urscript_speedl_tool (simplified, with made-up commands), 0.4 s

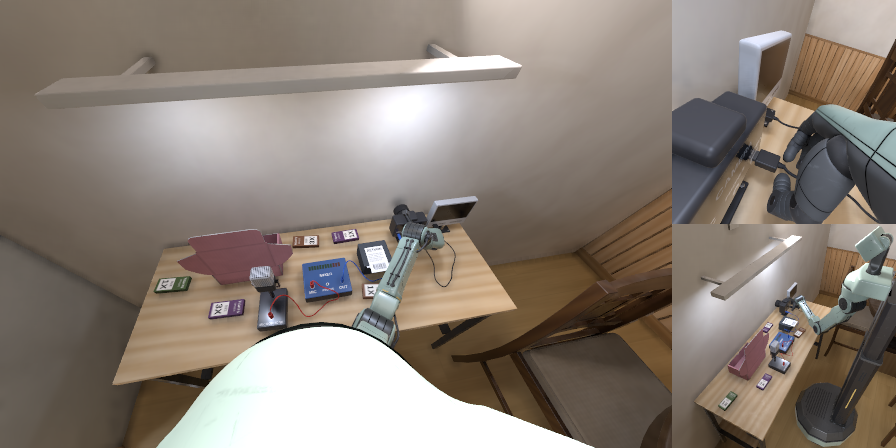R 370 796 562, -4 93 35, 99 -1 14, 9, tips 22 36 129, 24 76 131, 8 52 90, -13 48 80. Base. Camera 852, 0 77 64, 100 0 0

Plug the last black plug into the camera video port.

speedl(in_tool([0.003, -0.001, 0.000, 0.00, 0.00, 0.00]), a=5)
rq_move(251)
set_thumb([0.000, 0.003, 0.000])
set_index([0.003, -0.014, 0.000])
set_middle([0.000, 0.000, 0.000])
set_ring([0.000, 0.000, 0.000])
set_base([0.000, 0.000, 0.000])
